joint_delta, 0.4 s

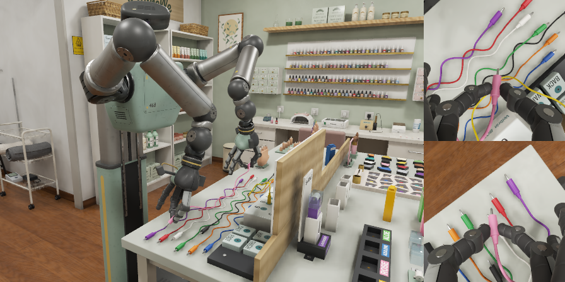R joints 116 25 -139 118 -69 8 23, 421 -284 920, -11 -37 -92, -86 50 -10, 5, tips 0 -13 144, 23 80 144, 0 10 146, -23 78 145. L joints 119 11 -128 111 -67 19 46, 456 135 970, -4 27 -96, 71 69 16, 6, tips 0 15 145, 23 -84 142, 0 -9 146, -23 -80 144. Torso joints 764. Base. Camera 915 -890 1323, -51 83 -23, 85 52 1

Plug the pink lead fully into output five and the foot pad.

R485652578470520466348495t500522489i500497502m500466478r500500500 L504547550469581439513494t500489496i500505502m500518492r500501501 T501 B500500500
